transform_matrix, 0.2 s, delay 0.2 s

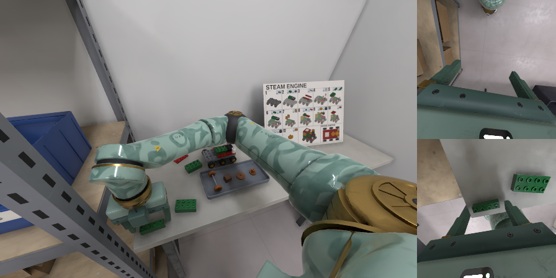R 432 -59 38, -1 -1 -100, -40 -92 1, 78. L 225 463 152, 0 -1 -100, -86 50 0, 110. Base. Head -42 36. Camera 205 -58 428, 60 -54 -59, -67 -74 0
right matrix: 0.918 -0.397 -0.008 0.432 -0.397 -0.918 -0.005 -0.059 -0.006 0.008 -1.000 0.038; gripper: 0.078
left matrix: -0.503 -0.864 -0.005 0.225 -0.864 0.503 -0.008 0.463 0.009 0.000 -1.000 0.152; gripper: 0.110
base: 0.000 0.000 0.000
head: -0.733 0.627

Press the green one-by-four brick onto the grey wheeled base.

right matrix: 0.918 -0.397 -0.008 0.433 -0.397 -0.918 -0.005 -0.058 -0.005 0.007 -1.000 0.028
head: -0.733 0.626
